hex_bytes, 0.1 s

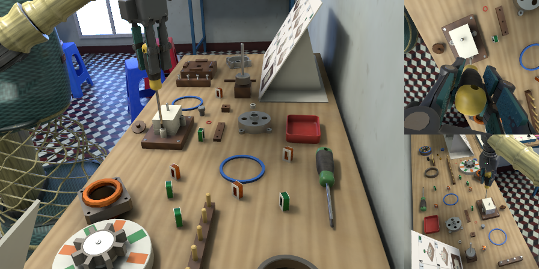R -120 217 689, 0 100 0, 65 0 -76, 31. Camera 423, -4 51 86, 100 8 0

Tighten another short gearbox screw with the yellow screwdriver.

80480C7FA7FA7FCA96CF6
